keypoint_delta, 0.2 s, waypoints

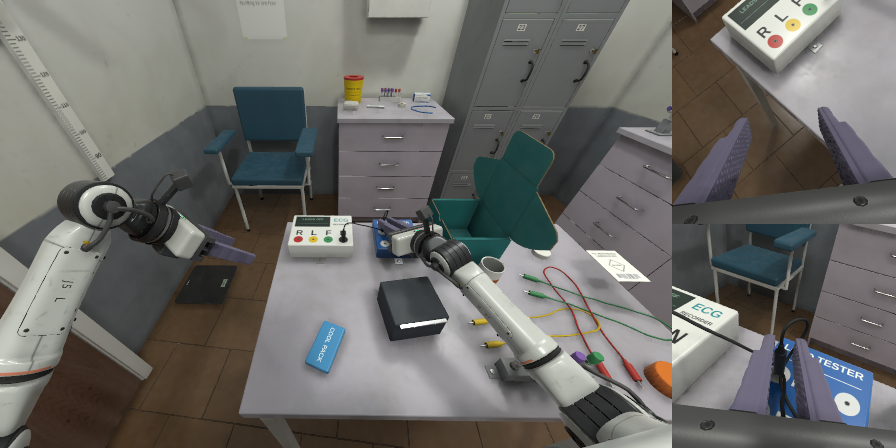R 149 470 562, -32 37 87, 94 0 35, 20. L -221 400 383, 38 81 45, 77 0 -64, 70. Base. Camera 553, 0 65 76, 100 0 0

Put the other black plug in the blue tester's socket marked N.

R500494501 L500500500 B500500500
